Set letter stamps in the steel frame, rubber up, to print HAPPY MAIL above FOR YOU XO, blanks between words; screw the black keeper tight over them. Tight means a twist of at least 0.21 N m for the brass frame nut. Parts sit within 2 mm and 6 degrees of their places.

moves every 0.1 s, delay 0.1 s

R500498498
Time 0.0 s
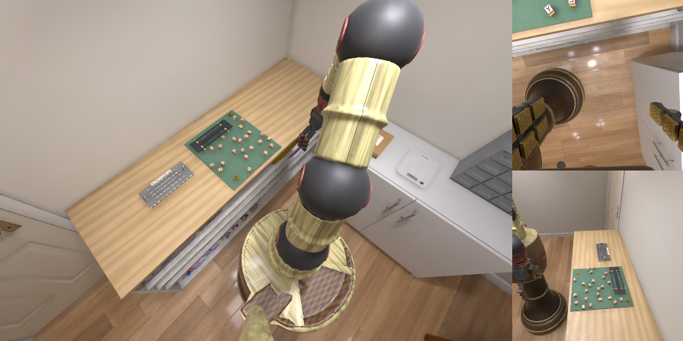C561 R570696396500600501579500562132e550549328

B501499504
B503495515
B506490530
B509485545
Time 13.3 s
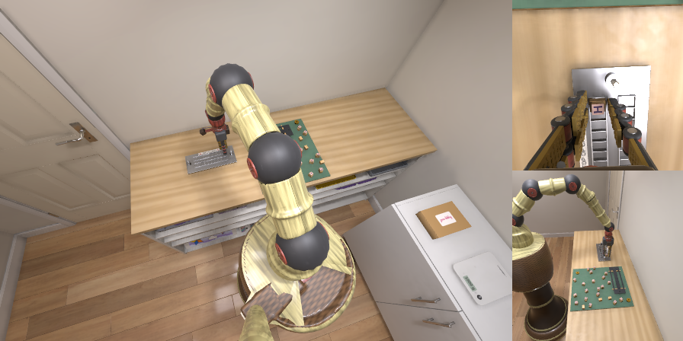C561 R461747418501600497528497404029e491596359

hold
hold
hold
R500487499
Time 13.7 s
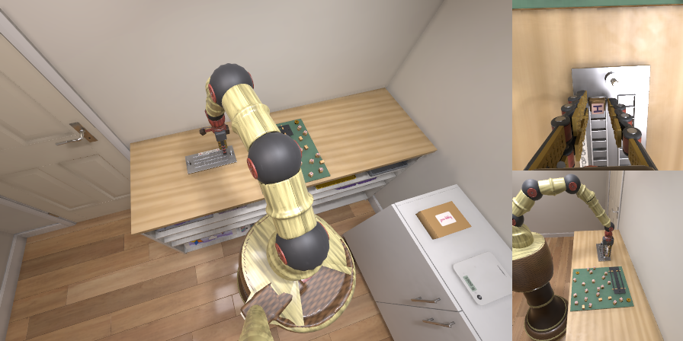C561 R461746418501600497528497404029e491596359

R503476498500501500500
R513464492501504500500
R528463482500508500500
R545471473500512500500
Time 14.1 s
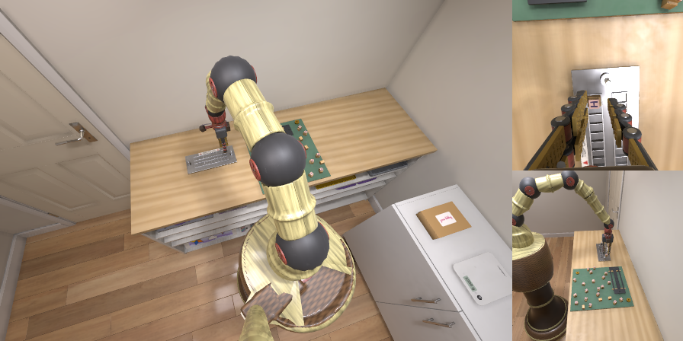C561 R465737415501600498525498403029e494589356

R559485466500514500500
R566497462500516500500
R566499462500517500500
R566500462500518500500
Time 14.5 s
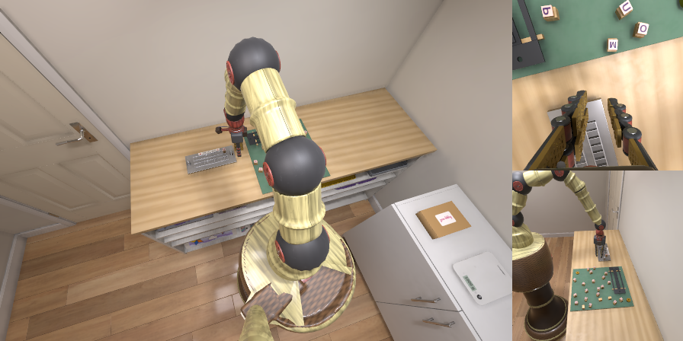C561 R487732403499600499505499400029e505576350

R566499461500518499500
R566499461500519499500
R565498461500519499500
R565499461500519499500
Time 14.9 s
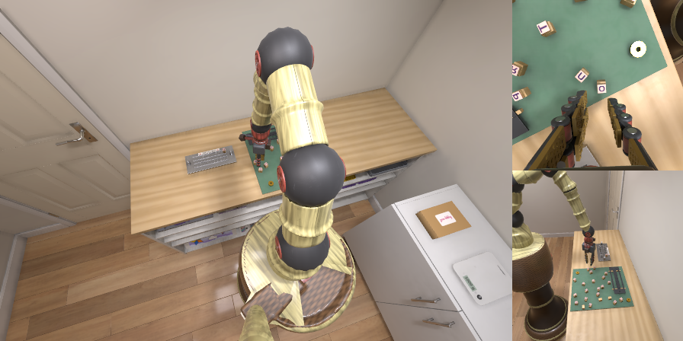C561 R513732388499600500480499402029e520568345

R564499462500518499500
R560503464500517499500
R552507469500516498500
R536515478500514498500
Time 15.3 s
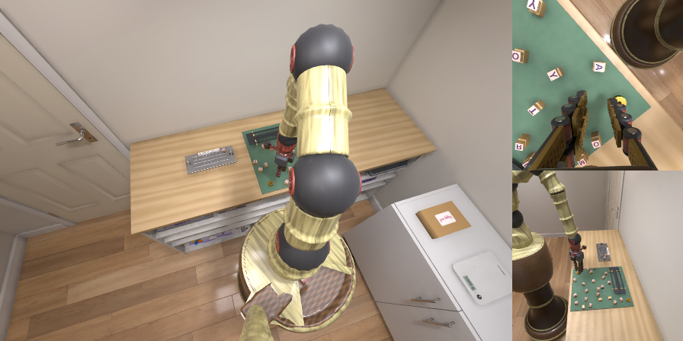C561 R537733374498600500457500410029e535565340

R520520487500512498500
R508520494499507499500
R503514498500503499500
R501506499
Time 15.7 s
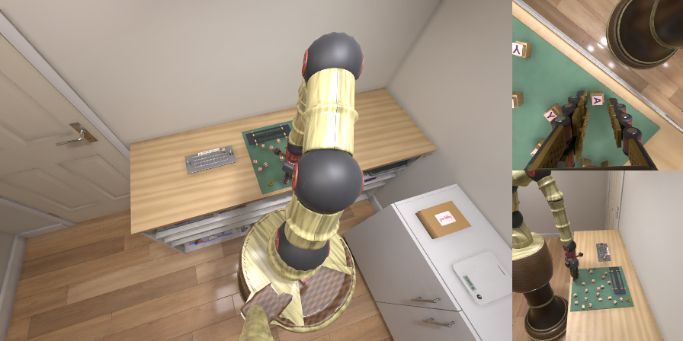C561 R545740370499600500445500417029e542569343

hold
hold
hold
hold
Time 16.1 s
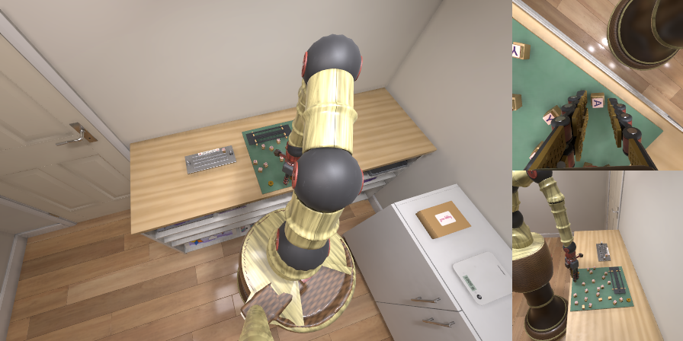C561 R545741369500600500444500417029e542571344

R499500499500499500500
R499502499500498500500
R499505499
R500508499
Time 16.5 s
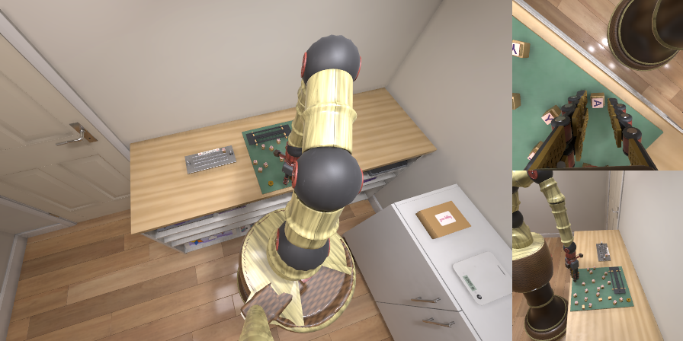C561 R545742370500600500446500416029e542571345

R500509498
R500509498500500500489
R500506499
R500503499
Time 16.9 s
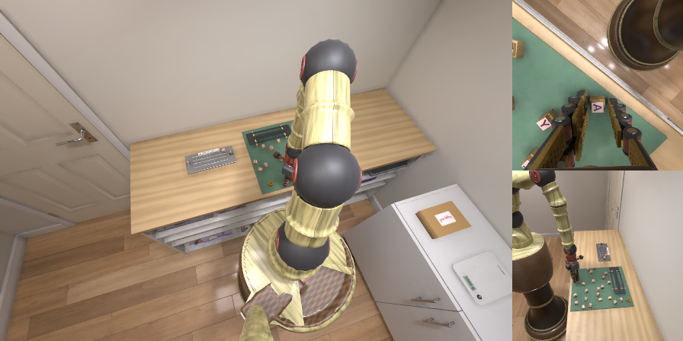C561 R545747369500600500446500416029e542575347

hold
hold
hold
hold
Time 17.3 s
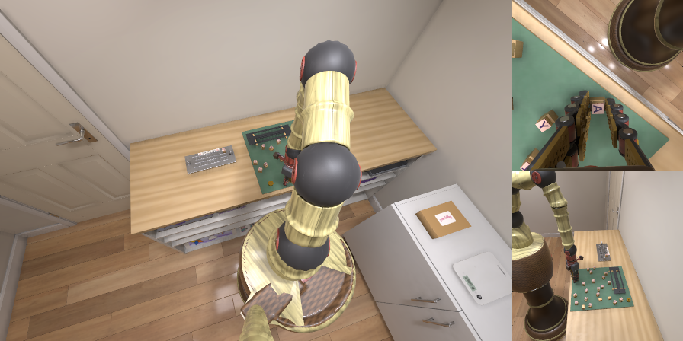C561 R545747370500600500446500416022e542576348

R500489499500500500495
R499478499500498500500
R496469501500491500500
R491467503500483500500
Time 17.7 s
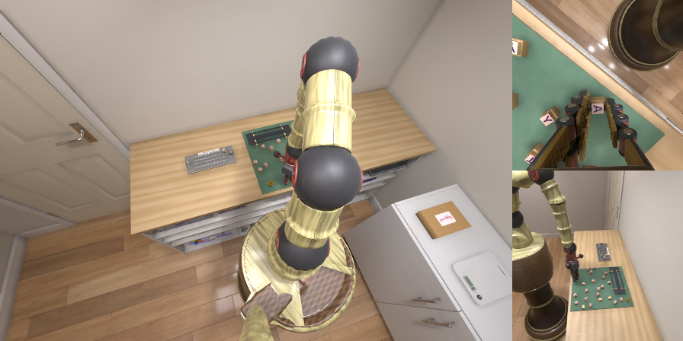C561 R544742369500600500447500415021e542573345

R480472509499475501500
R470480515499469501500
R463490519498464500500
R461496519499462500500
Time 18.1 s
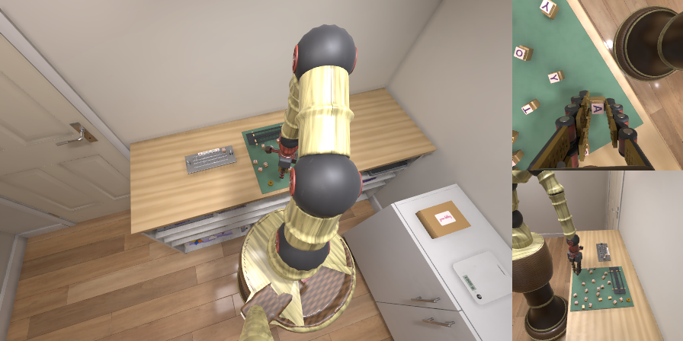C561 R536732375500600500481500402021e536565341

R460498519499460501500
R460498519499458501500
R461498519499455501500
R461499519499454501500
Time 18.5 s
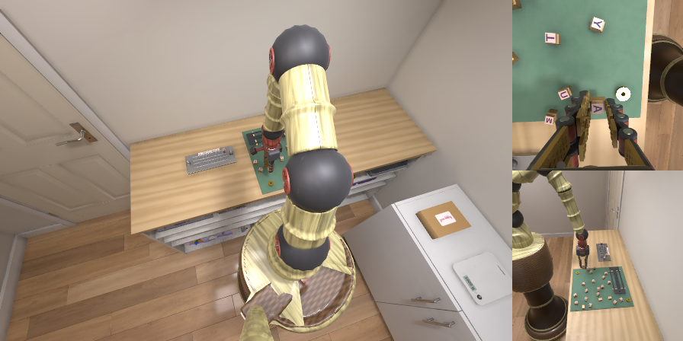C561 R520732382502600498537497407021e526566343

R461499519499453500500
R460499519499452500500
R460498520500451500500
R461498520500451500500
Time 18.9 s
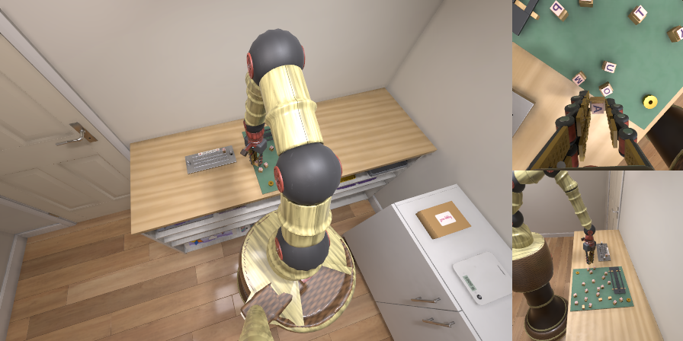C561 R504732391504600498586495450021e516569345

R461498519500451500500
R461498519500450500500
R461499519500450500500
R461498520501451499500
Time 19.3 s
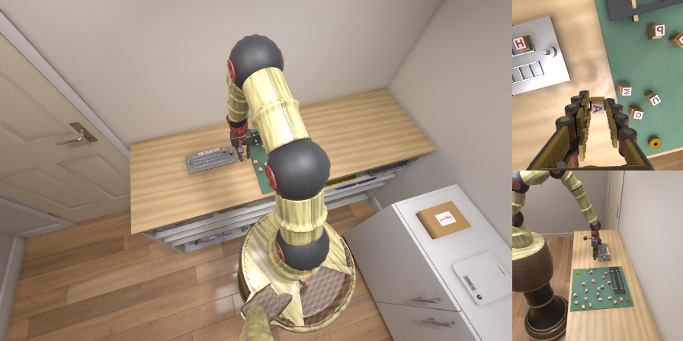C561 R489732399506600501598494516021e506573347

R461499520501452499500
R461498520501453500500
R463499518501454500500
R465499518501455501500
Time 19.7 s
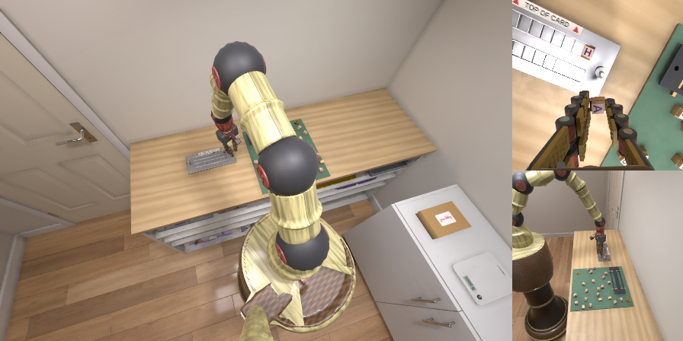C561 R473732407505600505567493574021e498577349

R470501515501457500500
R474503513501460501500
R480505510501462501500
R485506507501464501500
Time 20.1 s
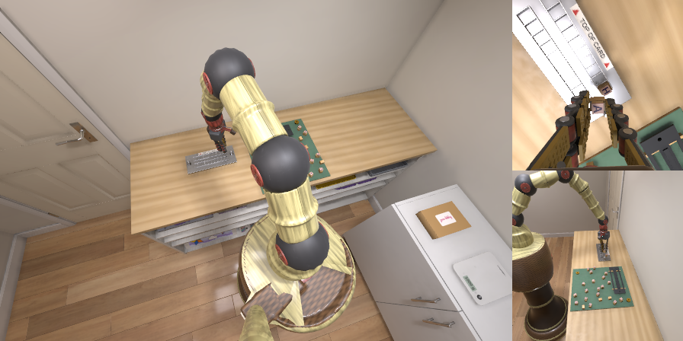C561 R461733413502600508516492598021e492581350

R490507505501467501500
R494507503501472501500
R498506501501483500500
R500504500501493500500
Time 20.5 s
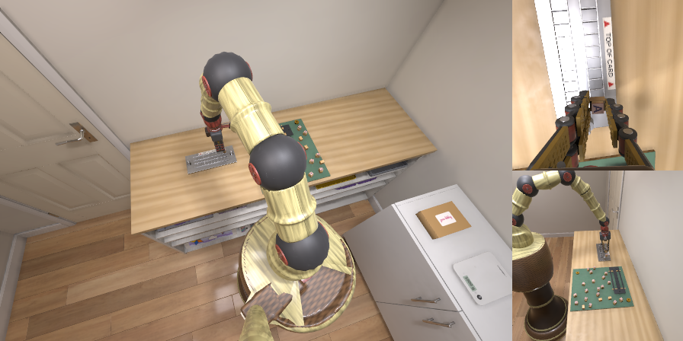C561 R457737415498600509473491596021e491584352

hold
R500499499
hold
hold
hold
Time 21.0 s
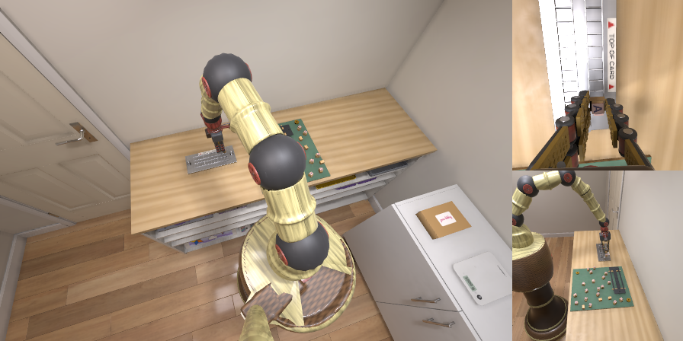C561 R457738415497600510471490595021e490585352

R501499499
R501500500
R501502500
R501503500
R501504499
R501505499
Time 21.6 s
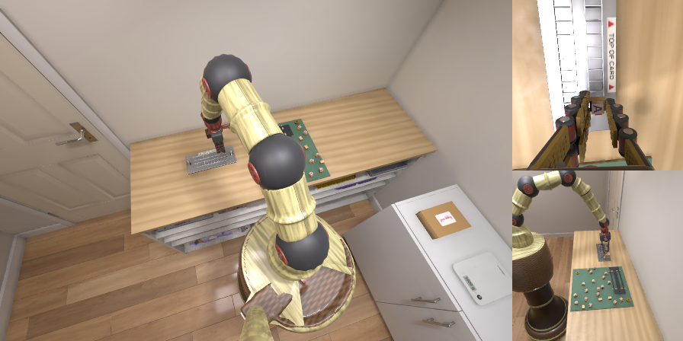C561 R457739416497600510471490595021e490586353

R501505499
R501505499
R501504499500500501500
R501504498
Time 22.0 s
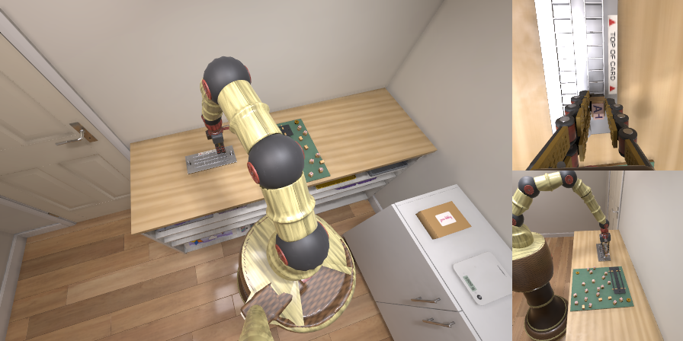C561 R457742416497600510471490595021e490588354

R501504499
R501505499
R500504499499500500500
R500503499498500499500
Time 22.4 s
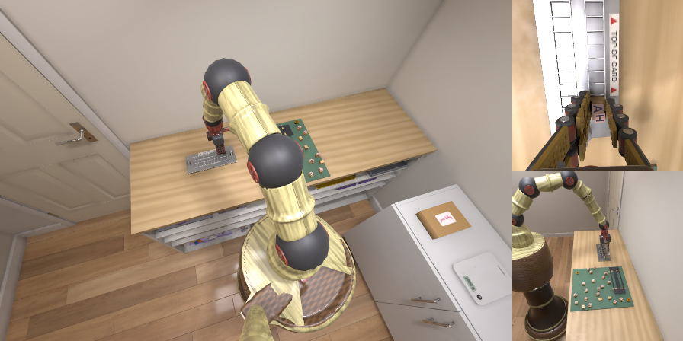C561 R457744416497599509471490595021e490590355

R500502500497500499500
R500502500496500499500
R500501500496500499500
hold
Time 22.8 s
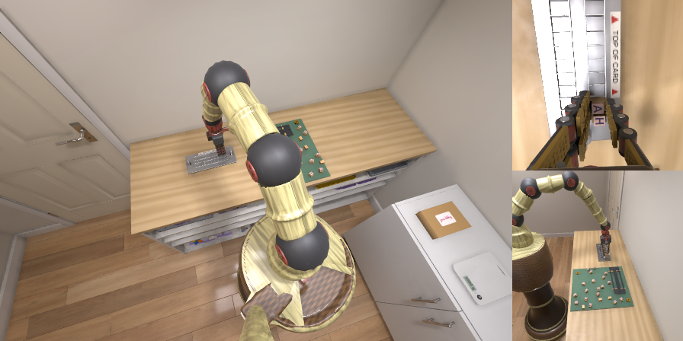C561 R457746416498600505471494595021e489592356

R501499500499500500510
R501499499500500500507
hold
hold
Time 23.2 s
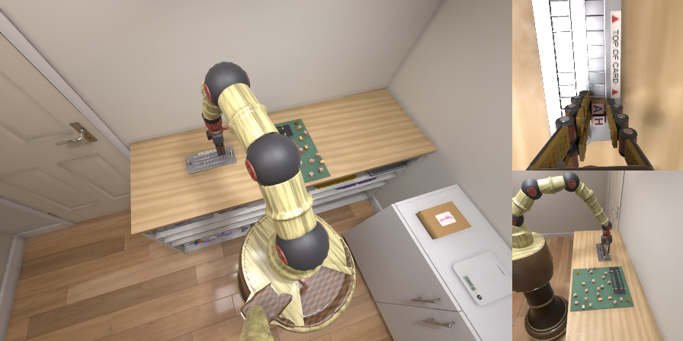C561 R457746416499600503471497596022e489593357

hold
hold
hold
hold
